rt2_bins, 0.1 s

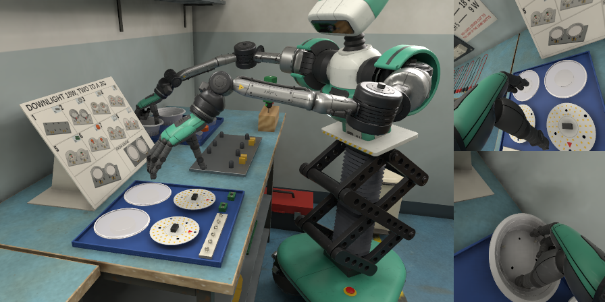R 693 -470 821, 6 -5 -100, 97 -23 7, 53, tips 13 7 126, 21 107 124, 6 44 74, -10 40 66, -21 39 59. L 727 173 901, -1 0 -100, -99 13 1, 96, tips 15 12 123, 21 -106 124, 4 -106 125, -13 -107 122, -28 -104 102. Base. Camera 906 897 1229, -36 -86 -36, -92 38 0

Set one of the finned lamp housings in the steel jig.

0 128 128 128 128 128 128 67 128 128 128 128 128 128 128 128 128 128 128 128 128 128 128 128 128 128 128 128 128 0 128 128 128 128 128 128 128 128 128 128 128 128 128 128 128 128 128 128
